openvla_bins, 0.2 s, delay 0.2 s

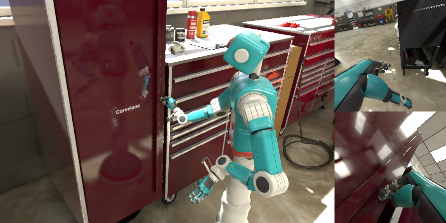R -22 -56 1453, -69 -21 69, -8 -93 -36, 0, tips 8 28 81, 13 27 81, 2 38 84, -9 38 80, -18 30 72. L 98 310 1005, -65 54 54, 35 -42 84, 63, tips 10 8 81, 14 -69 82, 3 -70 83, -8 -70 80, -19 -69 68. Camera 1610, 3 -89 -46

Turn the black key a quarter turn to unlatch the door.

142 139 106 129 139 135 1 128 128 128 128 129 128 128 128 128 128 128 128 128 128 128 129 129 127 128 128 128 255 128 128 128 128 128 128 128 128 128 128 128 128 128 128 128
